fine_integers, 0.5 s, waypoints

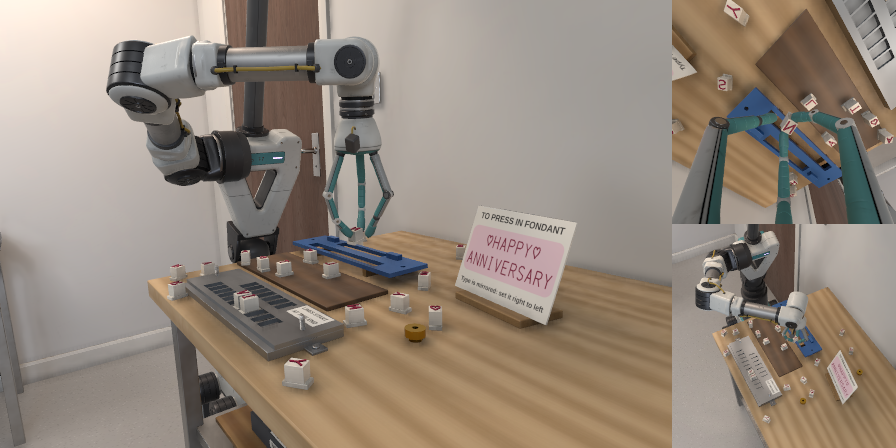R 607 -23 96, -11 6 -99, -94 -34 8, 26, tips 0 -19 199, 17 10 200, -17 9 199. Camera 1302 -502 268, -84 52 -19, 53 85 -4
60705,-2323,9639,25522,-18008,-1965,2583,0,-1916,19947,1744,958,19951,-1656,910,19941

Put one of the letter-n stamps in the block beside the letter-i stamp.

68264,-21708,9541,22710,-20693,-3299,2392,0,-1938,19952,1410,956,19958,-1526,882,19888
